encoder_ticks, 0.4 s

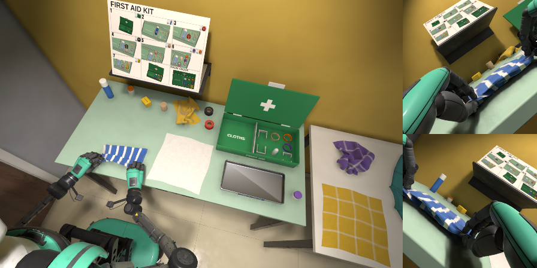R joints 30 56 -75 115 -64 -45 114, 464 -96 28, 69 26 -68, 64 23 73, 1, tips 15 40 123, 22 56 126, 4 56 125, -13 56 121, -29 58 110. L joints -17 15 -17 116 -15 -6 21, 457 84 28, 69 -25 -68, -64 23 -73, 0, tips 16 -40 124, 21 -56 126, 4 -55 125, -12 -57 122, -28 -57 110. Torso joints 270. Base. Camera 195 -456 1019, 48 7 -87, 23 -97 5
2384,2680,1193,3357,1320,1536,3340,1,15,40,123,22,56,126,4,56,125,-13,56,121,-29,58,110,1855,2217,1852,3364,1882,1982,2289,0,16,-40,124,21,-56,126,4,-55,125,-12,-57,122,-28,-57,110,270,0,0,2048

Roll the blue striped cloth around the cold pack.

2369,2706,1190,3397,1347,1526,3311,15,15,32,124,21,61,125,4,62,125,-12,61,121,-27,63,110,1817,2233,1856,3402,1884,1960,2289,16,15,-31,124,21,-62,126,4,-63,125,-13,-63,122,-27,-64,109,270,0,0,2048
